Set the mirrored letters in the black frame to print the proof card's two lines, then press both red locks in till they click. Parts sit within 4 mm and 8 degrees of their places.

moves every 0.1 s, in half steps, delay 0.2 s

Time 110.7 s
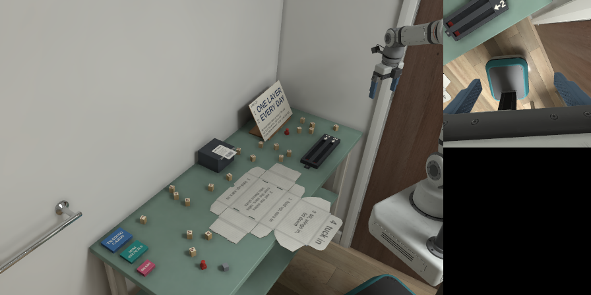C536 R659702622500600501586499552110e677612536

hold
B500500502
B500500509
B500500519
B500500533
R499500498 B500500545
R497500500 B500501558
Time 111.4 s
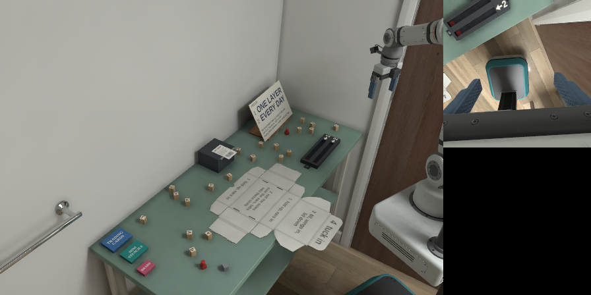C536 R656701622500600501584499554110e677612535

B500501569
B500501580
R499500498 B500502588
B501503598
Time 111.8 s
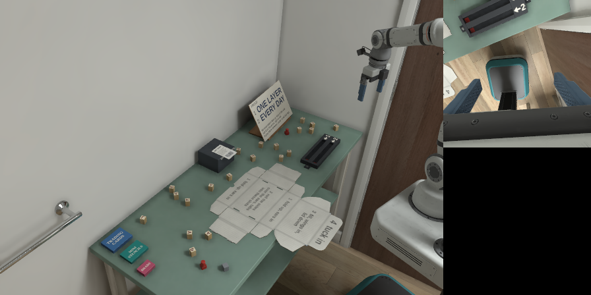C536 R641701616500600501577499564110e673612534

R497500499 B501503604
B501504612
R497500499500498500500 B501505617
B500505618
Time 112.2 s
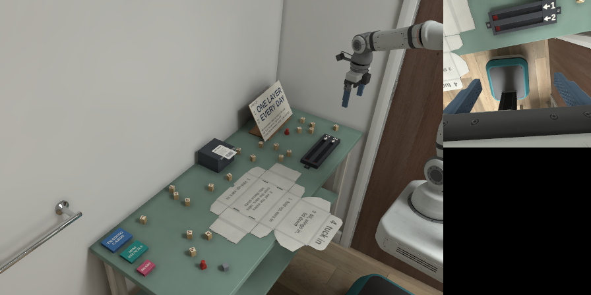C536 R619701604500600501562500579110e667612530

B500507618
B501510615
B500510614
B498509612
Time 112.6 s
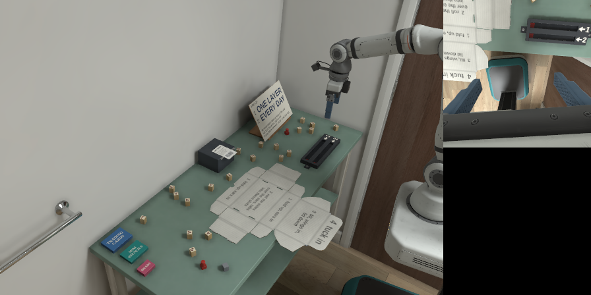C536 R595701584499600501540499592110e660612524

B501513605
B502515595
B499512587
B500515580
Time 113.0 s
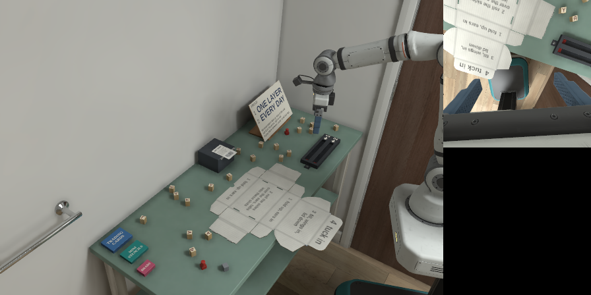C536 R577702559500600501516499599110e656612518

R502498500 B503518568
B503517561
R504500507 B503516552
B504519537
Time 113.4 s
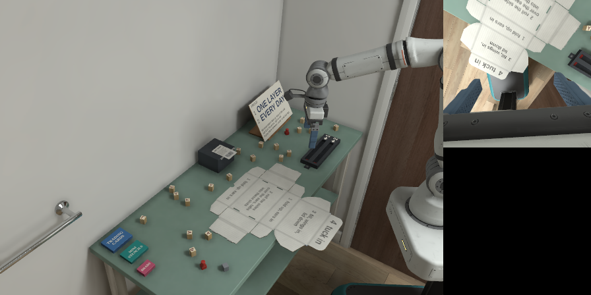C536 R571702541499600501500499600110e655612513

R496502494500502500500 B503519523
R499500502 B503518513
R504498506 B507519502
B515519491
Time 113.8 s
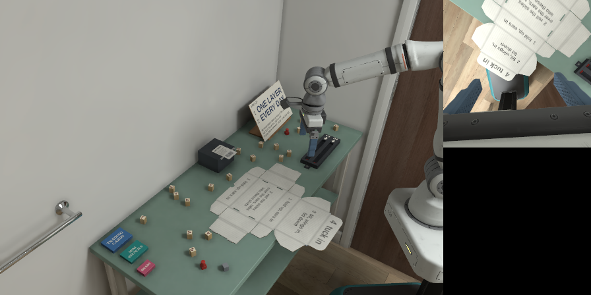C536 R568701534499600500494500600110e654612511

R496502498 B525518475
B533516459
R498502504 B539515446
B545513434
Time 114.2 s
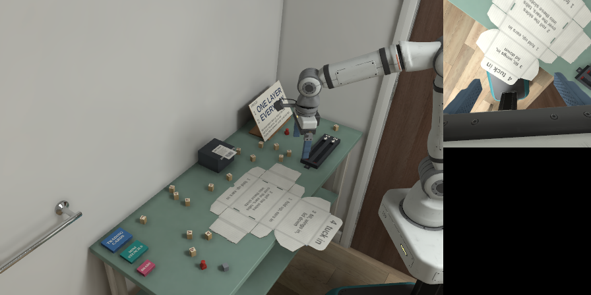C536 R559701532499600500492500600110e645612509

B549511426
R497502503 B551509421
B550508419
B548506421
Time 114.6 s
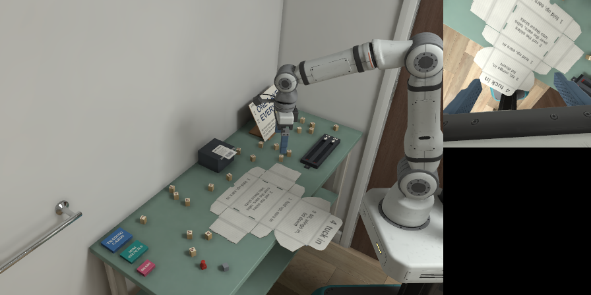C536 R543702541499600500500500600110e626612511

B543504424
R502498501 B538503429
B531502437
B522501448
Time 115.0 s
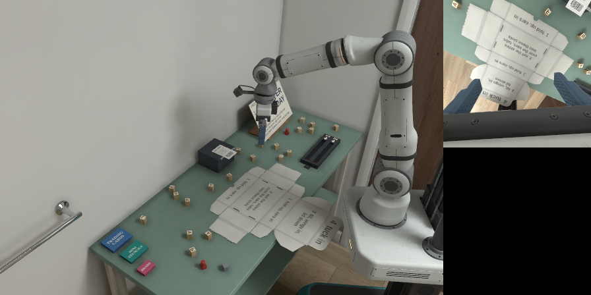C536 R530702553499600501511500599110e610612515

B511500460
hold
R503498496
hold
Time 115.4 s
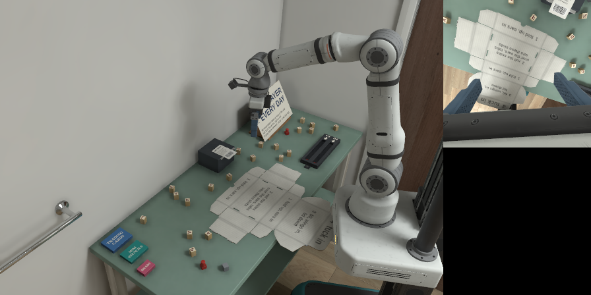C536 R529701562499600501519500598110e606612517

hold
hold
hold
hold
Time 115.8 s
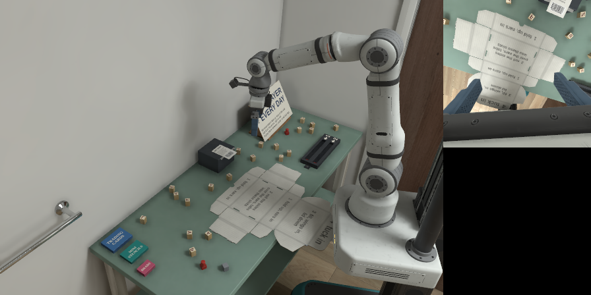C536 R529702562499600501519500598110e606612518

hold
R488516502499508496460 B500500500
R473532506497516490460
R452556511495528481460
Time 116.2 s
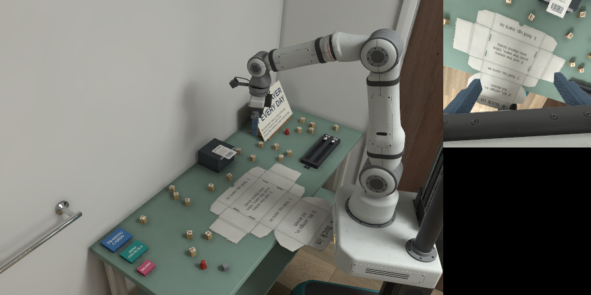C536 R528702562500600500521500598110e604612518

R438572511493536477500
R432580512491540477460
R434576511489540478460
R448560509490532484460
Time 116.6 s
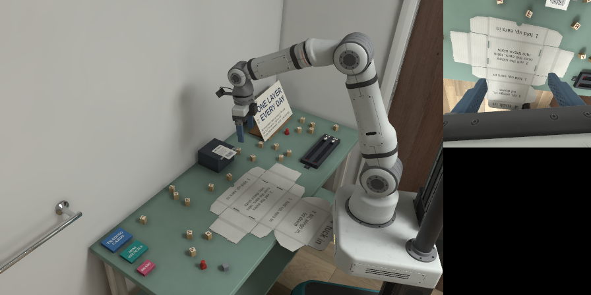C536 R516716565514599494544500590083e584621528

R465540505494520489460
R486518502497510495466
hold
hold
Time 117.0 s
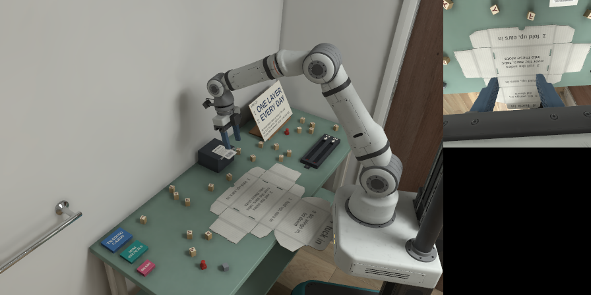C536 R508726566522596485558499581047e571630535

hold
hold
hold
R516504516500496502500
R533508537502492502500
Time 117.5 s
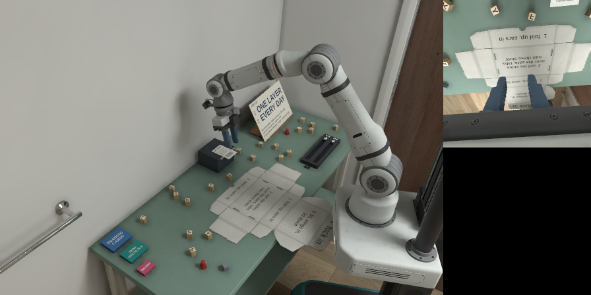C536 R509726566521597485558500581031e571630535

R555514565503488505500
R571518581503484505500
R582520593503480507500
R585522595503480507500
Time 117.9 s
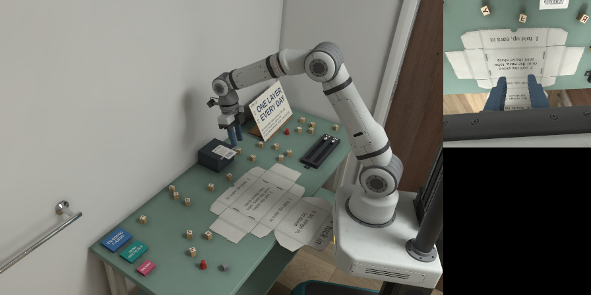C536 R517728575520597488553500585031e576628539

R585522595503480507500
R585522595503480505500
R585522595503480505500
R585522595503480507500
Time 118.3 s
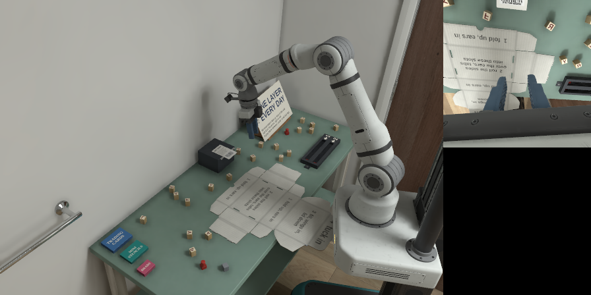C536 R534732595517598492540501592031e584627546

R585522595503478507500
R583522595503480507500
R583522595503480507500
R583522597503480507500
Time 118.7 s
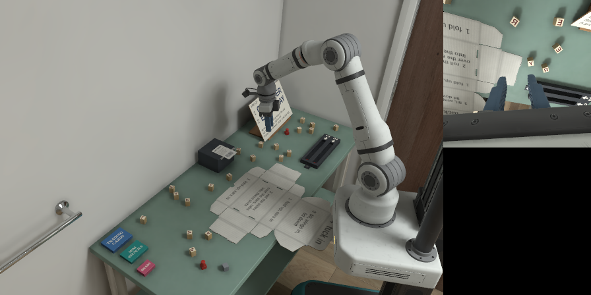C536 R553737615514599496526501597031e591629555

R583522595501480506500
R583522595501480506500
R583522595501480506500
R583522595503480507500
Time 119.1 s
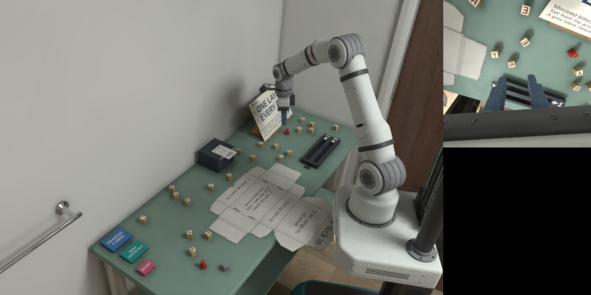C536 R570742635509600498512501599031e598634566

R583522595501480506500
R584522593501480506500
R582522593501480508500
R577520586501482506500
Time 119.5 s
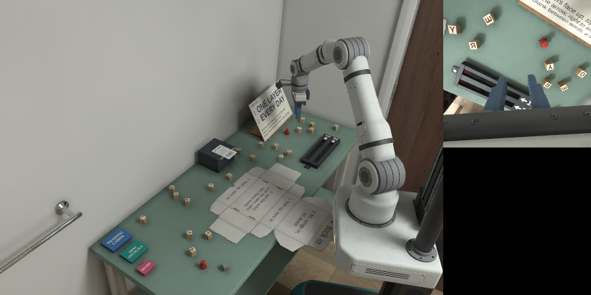C536 R588746655505600500497501600031e607642579

R559516567501486504500
R538510544500490502500
R519504521
hold
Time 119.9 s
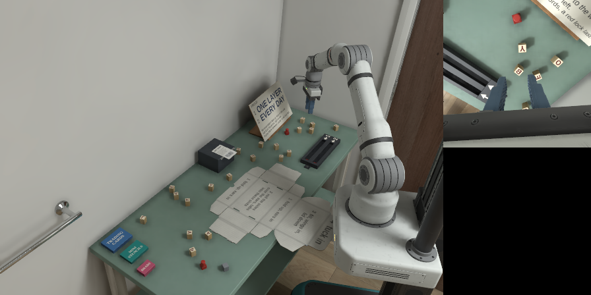C536 R602750671501600500485500599031e613652588

R500500500502500500500
hold
hold
R499502504500514500500
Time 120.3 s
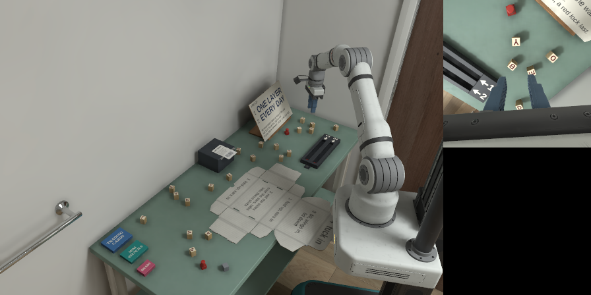C536 R604751672500600500484500599031e614653588

R499506510500530500500
R496510516500548500500
R495514518500564500500
R495516520500574500500
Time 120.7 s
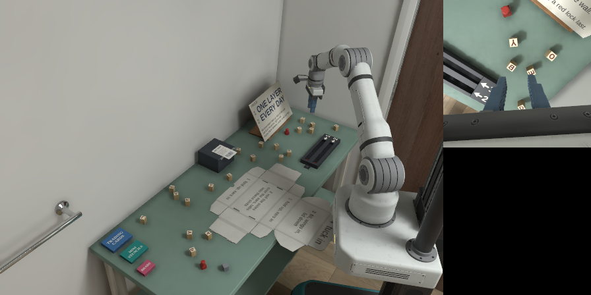C536 R604752674500600500498500600031e614655590

R497518522500576500500
R497516524500578500500
R495516521500578498500
R495516521500578498500
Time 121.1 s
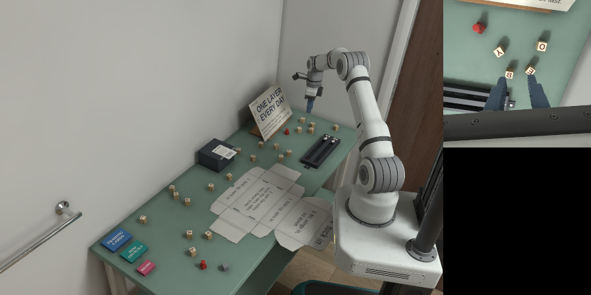C536 R603755678500600500548500588031e613660593

R495518521500578500500
R497518522500578500500
R497516524500578500500
R495516523500576500500
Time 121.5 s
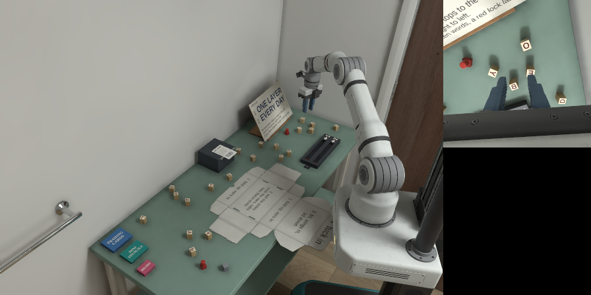C536 R602759682500600500588500548031e613667597

R495518521500576500500
R495518521500578498500
R495516521500578498500
R495516521500574500500
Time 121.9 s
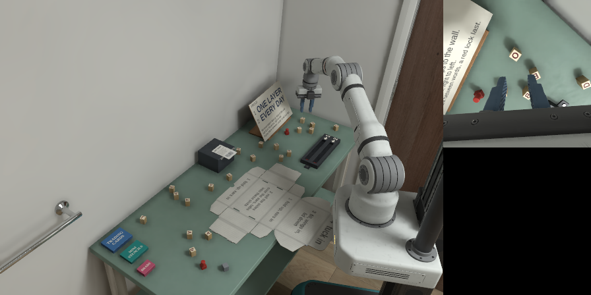C536 R601762687500600500600500494031e612675600

R497518520500568500500
R498524514500552500500
R499528510500532500500
R499520504500516500500
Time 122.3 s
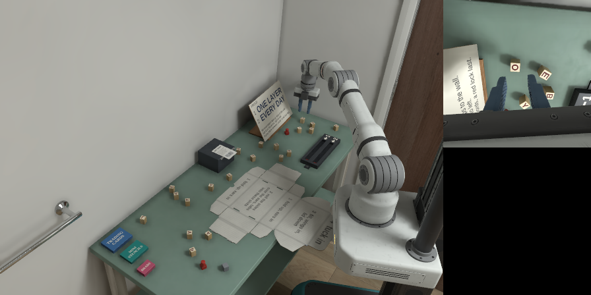C536 R600766691500600500584500446031e611684603

hold
hold
hold
R500518500500492500500
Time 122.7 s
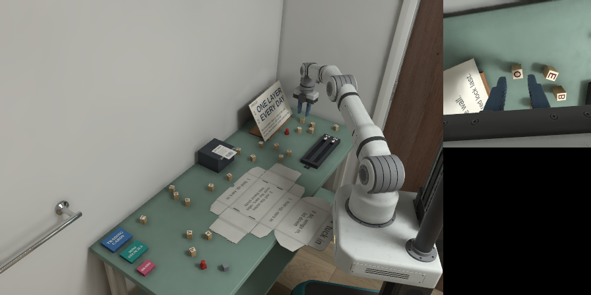C536 R600769692500600500578500437031e611686603

R498534500502488500500
R498540498500490500500
R500532500500496500500
R502518500
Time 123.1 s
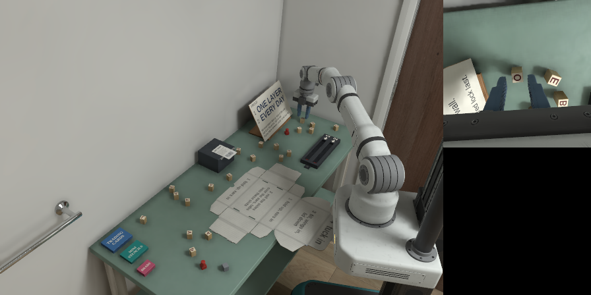C536 R600775692500600500581500442031e611688604

hold
hold
R500500500500500500469
hold
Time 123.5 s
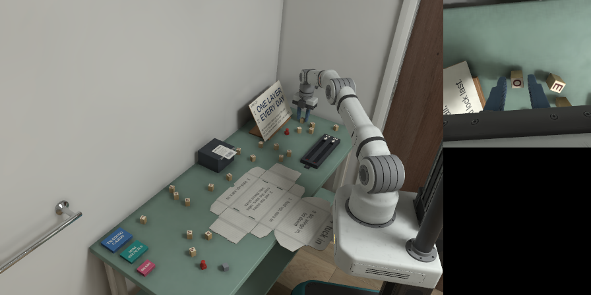C536 R600777692500600500582500442031e611690604

hold
hold
hold
hold
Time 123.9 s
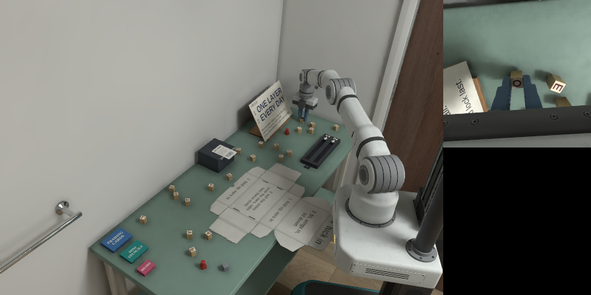C536 R600777692500600500582500442017e611690604

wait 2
R500478500
R501454496
R510434473
R520434442
R531452412
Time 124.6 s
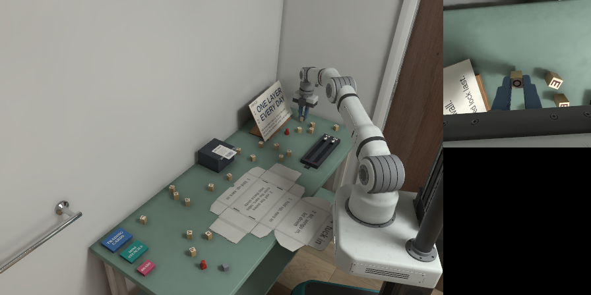C536 R600771691500600500582500442017e612682602

R538480390
R543496381
R543500381
R541500385
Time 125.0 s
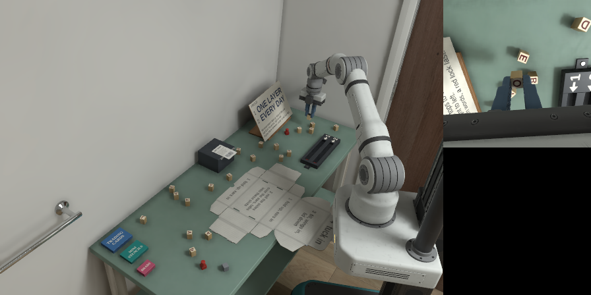C536 R607763673500600501582500442017e616655590

R538504394498502500500
R528514421
R517520452
R507518481
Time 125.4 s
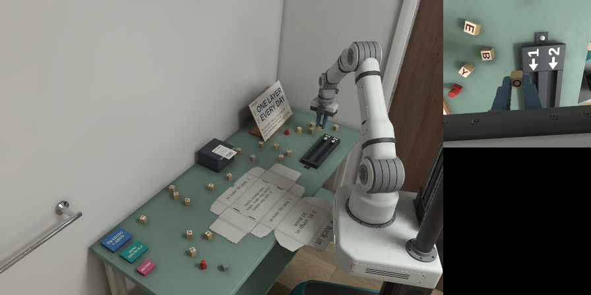C536 R615764650500600501581501442017e620642580

hold
hold
hold
R500516498
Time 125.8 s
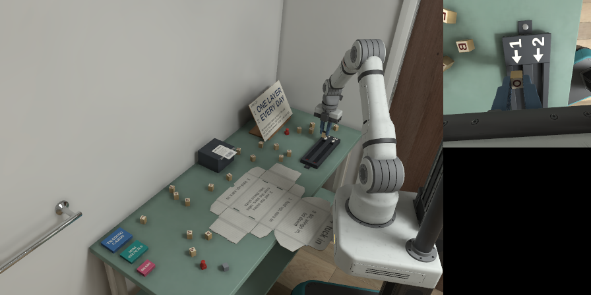C536 R616766646500600500581500442017e620642580

R500530498
R502534498
R502528502
R502520502
